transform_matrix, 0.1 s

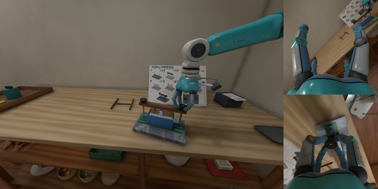R 360 -381 151, 0 -1 -100, 43 90 -1, 28, tips 0 -21 123, 20 0 123, 0 21 122, -20 0 123. L 342 318 389, 59 -80 -7, -80 -59 5, 126, tips 0 73 123, 73 0 123, 0 -73 123, -73 0 123. Base. Head -31 24. Camera 154 -48 360, 78 -47 -41, -52 -85 0
right matrix: -0.902 0.432 -0.002 0.360 0.432 0.902 -0.006 -0.381 -0.001 -0.006 -1.000 0.151; gripper: 0.028; thumb: 0.000 -0.021 0.123; index: 0.020 0.000 0.123; middle: 0.000 0.021 0.122; ring: -0.020 0.000 0.123
left matrix: 0.083 -0.802 0.591 0.342 -0.029 -0.595 -0.804 0.318 0.996 0.050 -0.072 0.389; gripper: 0.126; thumb: 0.000 0.073 0.123; index: 0.073 0.000 0.123; middle: 0.000 -0.073 0.123; ring: -0.073 0.000 0.123
base: 0.000 0.000 0.000
head: -0.547 0.422

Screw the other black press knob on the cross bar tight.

right matrix: -0.905 0.426 -0.003 0.360 0.426 0.905 -0.006 -0.381 0.000 -0.007 -1.000 0.151; gripper: 0.013; thumb: 0.000 -0.015 0.121; index: 0.013 -0.001 0.120; middle: -0.001 0.014 0.120; ring: -0.013 -0.001 0.120
left matrix: 0.083 -0.802 0.591 0.343 -0.028 -0.595 -0.804 0.319 0.996 0.050 -0.072 0.389
